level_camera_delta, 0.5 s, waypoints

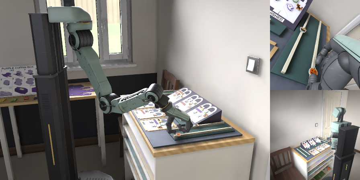R 211 585 1118, 3 100 0, 100 -3 8, 16, tips 22 32 129, 23 81 130, 8 52 90, -13 49 80. Base. Camera 619, -1 30 95, 100 2 0

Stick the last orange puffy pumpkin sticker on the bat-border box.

R500509499500499500492t500505500i500492500m500500500r500500500 B500500500
